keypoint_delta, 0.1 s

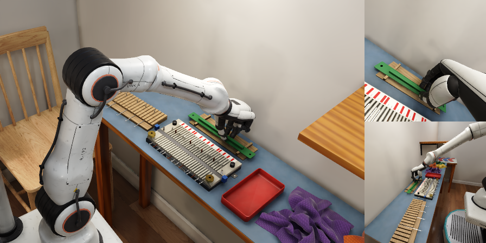R 232 899 1072, 5 100 7, 71 -9 70, 7, tips 21 53 176, 33 81 178, 9 81 177, -15 61 80, -31 59 73. Base. Camera 936, 5 62 78, 100 -8 0

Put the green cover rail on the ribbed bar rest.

R500503500496500496502499502t500499500i500501500m500501500r500500500l501500500 B500500500
